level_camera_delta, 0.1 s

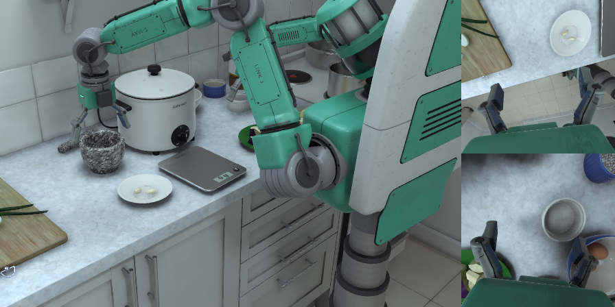R 44 784 1864, -24 96 12, 49 1 87, 116. L -298 627 1231, 0 100 0, 78 0 63, 116. Base. Camera 860, 1 48 88, 100 -2 0

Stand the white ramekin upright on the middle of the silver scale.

R503499515502482503500 L500500500 B500500500
